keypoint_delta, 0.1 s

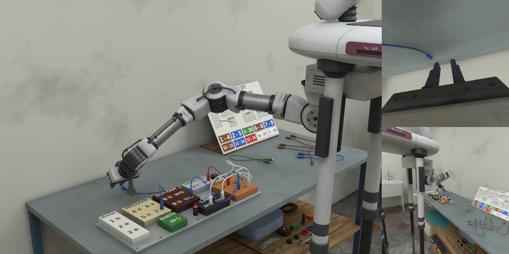R -289 711 1590, -42 68 61, -82 1 -58, 26. Base. Camera 772, -1 30 95, 100 2 0

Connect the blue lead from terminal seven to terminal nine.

R501501500498500501498500500
